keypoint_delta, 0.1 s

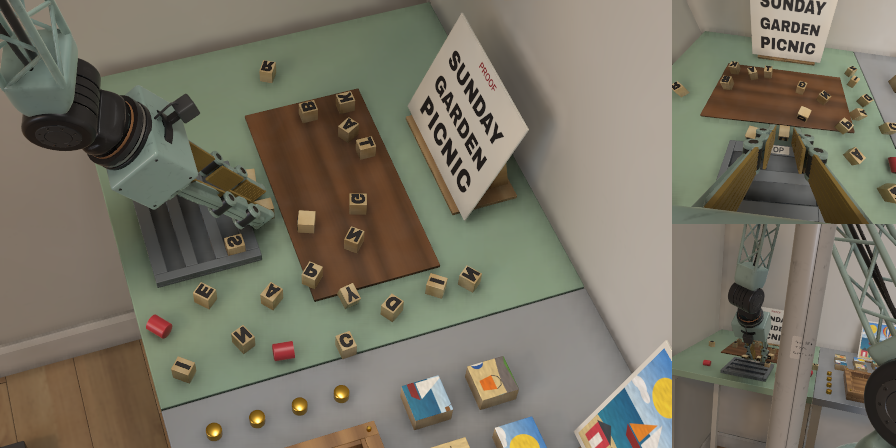R -103 1236 919, 59 79 18, 29 -1 -96, 33. Camera 1274, 1 81 58, 100 -1 0

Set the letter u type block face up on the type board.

R500500500507501477493501523
